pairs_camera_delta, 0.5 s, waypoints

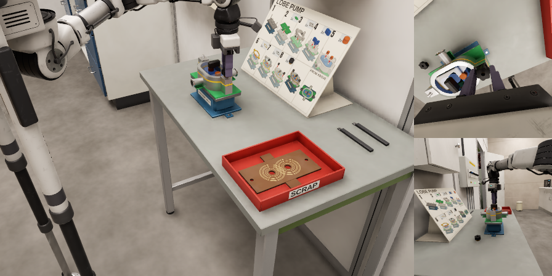R 62 -207 1099, 3 81 58, 19 57 -80, 30. Camera 633, -3 -81 -58

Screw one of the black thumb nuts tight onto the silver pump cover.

position x=-1 y=+1 z=+2 rotation rx=+2.1 ry=+54.5 rz=+39.2 grip=-28
